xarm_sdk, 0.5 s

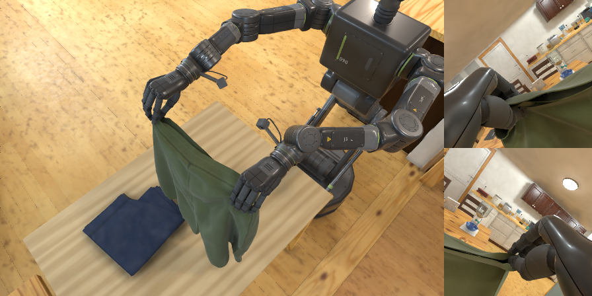R 804 -208 1266, 64 0 -77, 77 0 64, 0, tips 16 39 123, 22 52 126, 4 47 126, -12 47 122, -27 49 110. L 805 112 1233, 64 0 -77, -77 0 -64, 0, tips 16 -40 125, 22 -54 126, 3 -49 126, -12 -47 121, -28 -49 109. Base. Camera 1039 311 1965, -36 -39 -85, -72 69 -1
right.set_servo_cartesian([804.2, -208.3, 1265.8, 140.2, 0.2, 90.2])
right.set_gripper_position(0)
right.move_thumb(16.4, 38.8, 123.5)
right.move_index(22.5, 51.7, 126.1)
right.move_middle(4.0, 47.4, 125.9)
right.move_ring(-12.4, 46.9, 122.0)
right.move_little(-27.2, 49.2, 109.7)
left.set_servo_cartesian([804.5, 112.3, 1233.1, -140.0, 0.0, -90.3])
left.set_gripper_position(0)
left.move_thumb(16.3, -40.2, 124.7)
left.move_index(21.5, -53.8, 126.4)
left.move_middle(2.8, -48.8, 126.4)
left.move_ring(-12.4, -46.7, 121.2)
left.move_little(-27.9, -49.2, 109.3)
base.move(0.0, 0.0, 0.0)

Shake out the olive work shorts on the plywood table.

right.set_servo_cartesian([760.4, -209.2, 1215.1, 140.1, 0.2, 90.2])
right.move_thumb(21.1, 77.8, 99.9)
right.move_index(17.3, 23.6, 111.5)
right.move_middle(5.2, 34.3, 117.6)
right.move_ring(-12.4, 47.3, 122.0)
right.move_little(-27.1, 49.6, 109.7)
left.set_servo_cartesian([761.7, 113.4, 1182.0, -140.0, 0.0, -90.2])
left.move_thumb(21.4, -84.4, 97.6)
left.move_index(18.6, -26.8, 112.2)
left.move_middle(5.7, -34.6, 117.8)
left.move_ring(-12.3, -47.6, 121.1)
left.move_little(-27.8, -49.2, 109.3)
base.move(-0.1, 0.0, 0.0)
